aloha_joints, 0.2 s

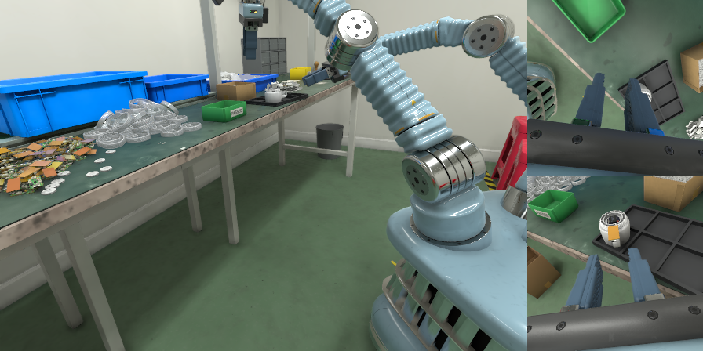R joints -50 51 -26 63 73 50 95, 566 296 820, 15 91 -38, 99 -16 0, 34. L joints -4 36 -99 27 -126 -115 39, 478 511 919, 22 5 -98, 98 -5 21, 27. Torso joints 239. Camera -392 696 931, 89 -21 -40, -25 -97 -5
[-0.072, 0.624, -1.724, 0.471, -2.202, -2.006, 0.688, 0.29, -0.871, 0.891, -0.452, 1.105, 1.272, 0.866, 1.654, 0.36, 0.239]

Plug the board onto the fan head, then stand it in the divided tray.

[-0.072, 0.624, -1.723, 0.470, -2.202, -2.006, 0.688, 0.29, -0.871, 0.875, -0.457, 1.115, 1.261, 0.877, 1.662, 0.36, 0.239]
